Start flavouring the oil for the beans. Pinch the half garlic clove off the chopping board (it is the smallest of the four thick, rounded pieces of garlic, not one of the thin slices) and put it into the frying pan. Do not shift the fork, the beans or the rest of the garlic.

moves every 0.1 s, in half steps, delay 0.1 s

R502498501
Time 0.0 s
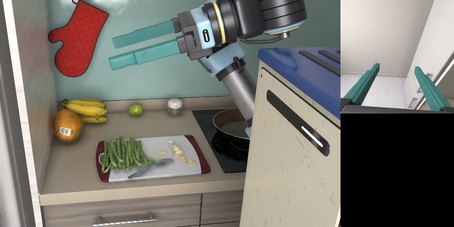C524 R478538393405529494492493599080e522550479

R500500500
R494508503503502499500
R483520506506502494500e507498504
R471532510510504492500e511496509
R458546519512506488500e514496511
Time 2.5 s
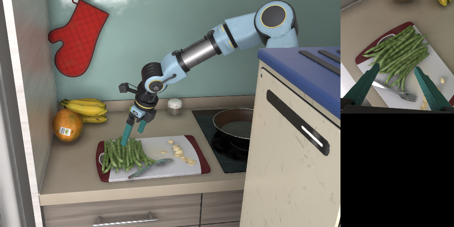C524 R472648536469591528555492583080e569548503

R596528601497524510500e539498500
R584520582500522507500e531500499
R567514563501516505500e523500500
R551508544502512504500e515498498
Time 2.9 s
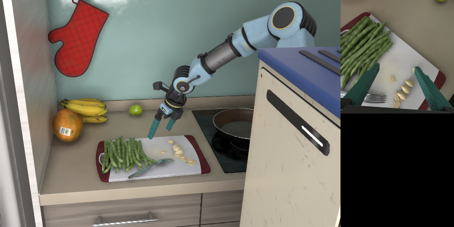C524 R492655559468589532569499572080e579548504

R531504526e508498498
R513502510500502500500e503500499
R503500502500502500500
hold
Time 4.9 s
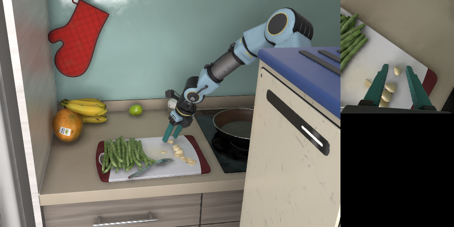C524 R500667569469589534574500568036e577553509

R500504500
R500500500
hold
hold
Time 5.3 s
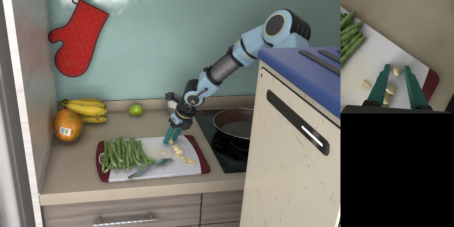C524 R500668569469589534574500568033e576553509

R500500500500500500481
hold
hold
hold
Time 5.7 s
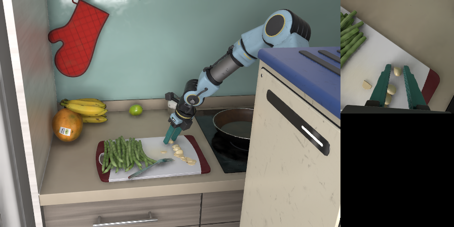C524 R499668569469589534574500568024e576553509

hold
hold
R502496501500500500495
R502482501
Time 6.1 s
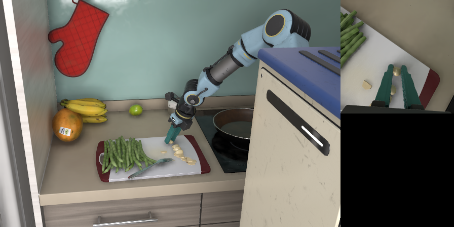C524 R500668569469589534574500568018e576553509

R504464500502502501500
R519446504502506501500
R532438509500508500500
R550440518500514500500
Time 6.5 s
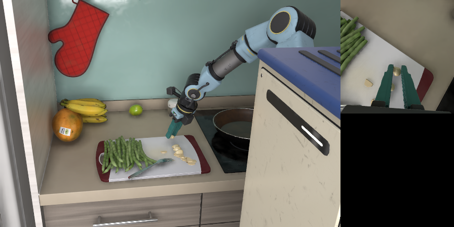C524 R501661570469588535575500566017e580550506

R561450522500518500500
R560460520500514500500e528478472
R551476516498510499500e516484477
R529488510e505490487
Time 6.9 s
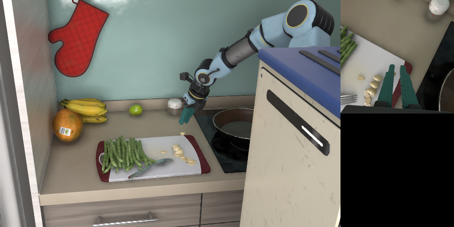C524 R513650574473588539582500558013e587545500

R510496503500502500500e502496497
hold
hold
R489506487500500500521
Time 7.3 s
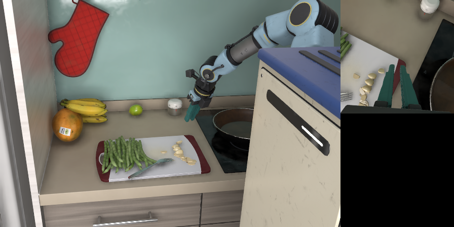C524 R517649576474588539583500555013e588544498

R476514474500498500500
R467524469
R469536470500498500500
R472546477498498499500
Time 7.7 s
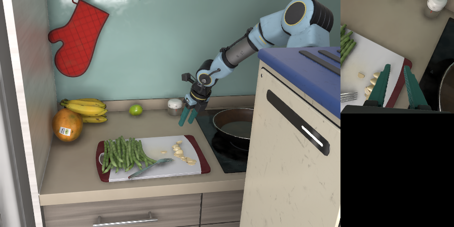C524 R513652571474588538583500556034e584543498

R482554487498498499500
R490550497
R494540499
R497528501
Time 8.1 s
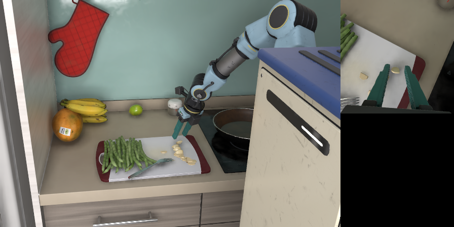C524 R508664568474589537582500557034e575546502

R500520500
R500508500
hold
R500500500
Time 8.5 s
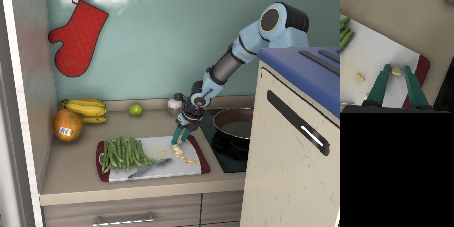C524 R508668568473589537582500557034e572547503

hold
R500500500500500500481
hold
hold
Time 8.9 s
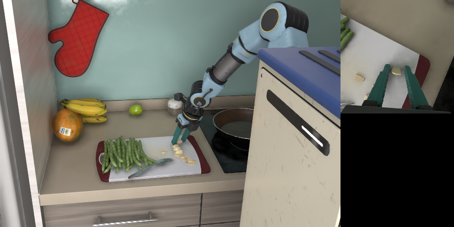C524 R508668568474589538582500557030e572547503

hold
R500498500
R500486500500500500492
R502470501
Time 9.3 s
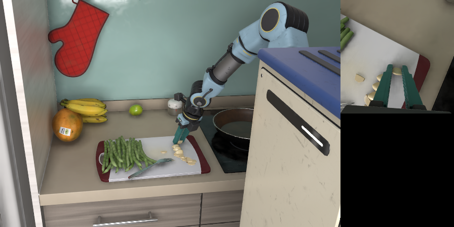C524 R508668568474589537582500557021e572547503

R510454503500504500500
R516444505500506500500
R527440509500510500500
R537442515500514500500
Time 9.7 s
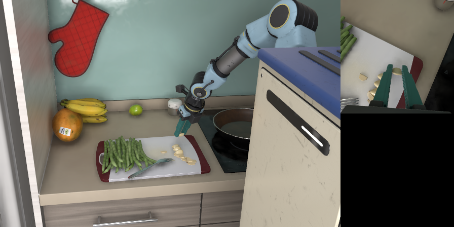C524 R509659569475589538583500555021e577544500

R539456516500512500500
R536470514500510500500
R521486508
hold
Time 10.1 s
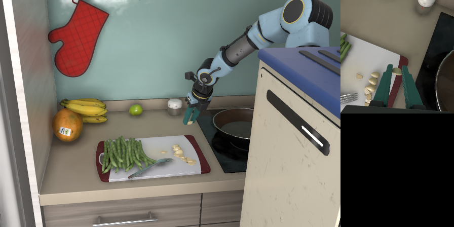C524 R518650573478589540588500547021e583541495

hold
hold
R522496506502504501500
R545494515502508501500
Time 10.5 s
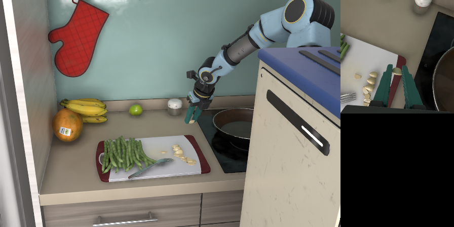C524 R518649573478589540588500547021e584541495

R562494521500512500500e512492488
R574496525500518500500e506490485
R585496529500524500500e502490485
R595498533501528498500e500492488
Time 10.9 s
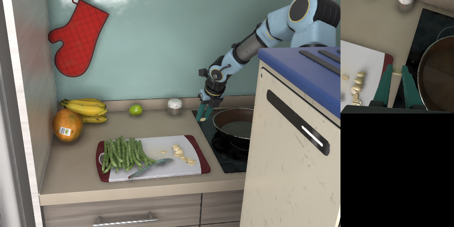C524 R531648577482589543592500538021e587539492

R596500534501530498500e503496495
R596508534500532500500e506502501
R595518533500530500500
R589528530501528498500
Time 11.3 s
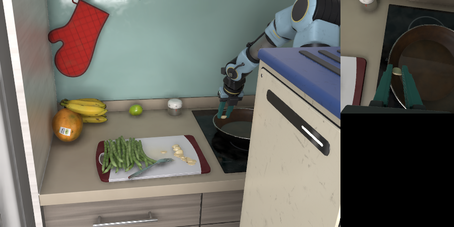C524 R552649585492589546599500517021e588538491

R575540523503524499500
R555550516503516499500
R535554511500510500500
R518548506
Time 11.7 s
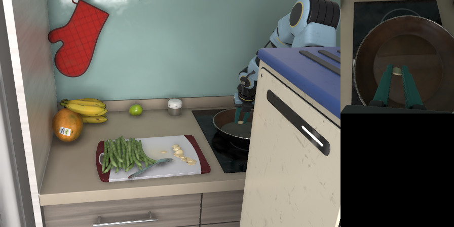C524 R569658591500588547600500499021e588542496

R511538502501502498500
R503524499
R500510500
R501502498
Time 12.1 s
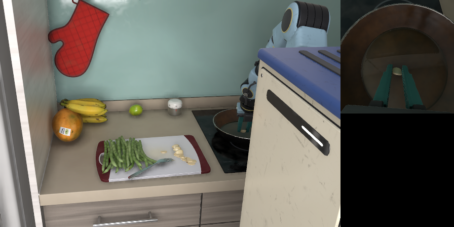C524 R571667592502588547600500497021e585546501

hold
hold
hold
hold
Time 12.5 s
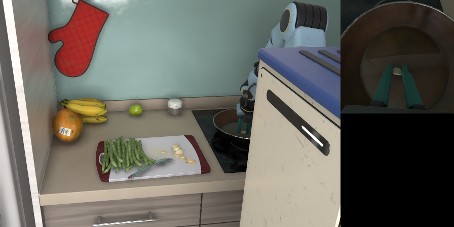C524 R571668592502588547600500497021e584546501

R502498501
hold
R500498500
hold
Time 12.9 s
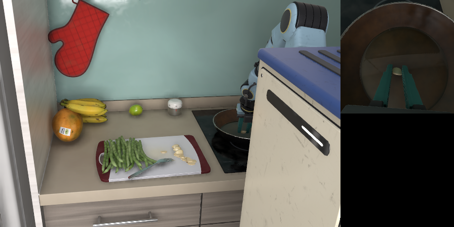C524 R572668592502588547600500497021e584546501

hold
R500498500499500502512
hold
R501500498500500500500
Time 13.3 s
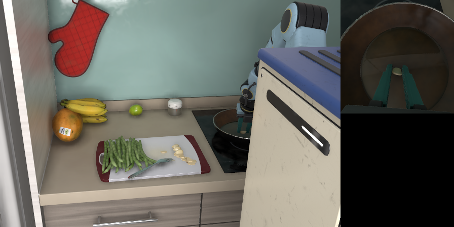C524 R571667592501588547600500497027e585546502

hold
R501494498500500500511
R501474498
R500452496
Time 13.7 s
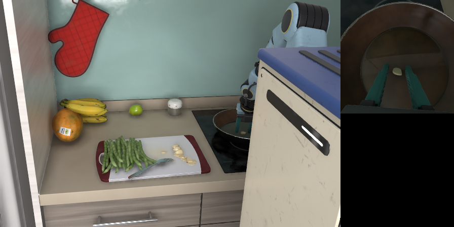C524 R571667592501588547600500497042e585546501

R499432490
R500420484e514464448
R500414477e500458442
R498416471e494458439
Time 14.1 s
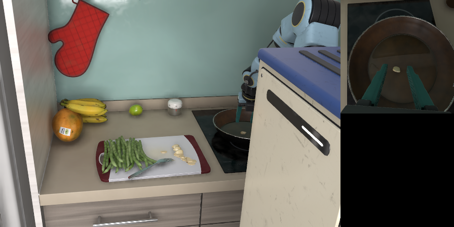C524 R572653590501588547600500497044e589540493

R500430472e492466447
R499450478e489478459
R498472487
R500490496
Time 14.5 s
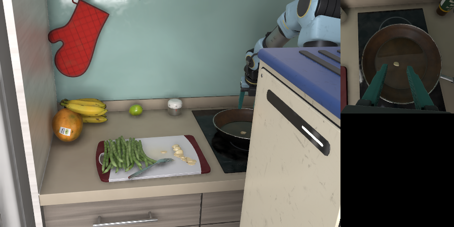C524 R571638584501588547600500497044e587532481

hold
hold
hold
hold
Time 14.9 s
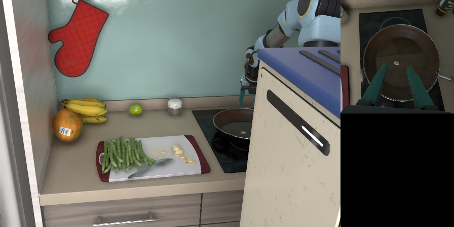C524 R571637584501588547600500497044e587532480

hold
hold
hold
hold
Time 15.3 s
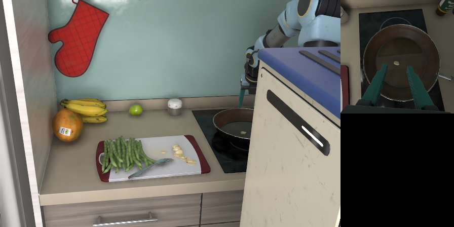C524 R571637584501588547600500497044e587532480

hold
hold
hold
hold
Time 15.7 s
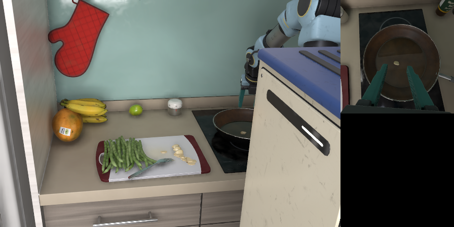C524 R571637584501588547600500497044e587532480

hold
hold
hold
hold
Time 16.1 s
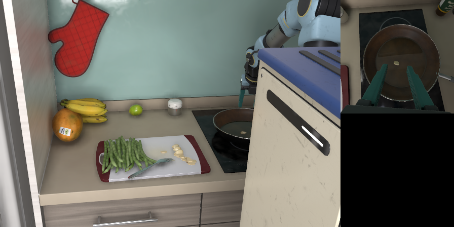C524 R571637584501588547600500497044e587532480

done
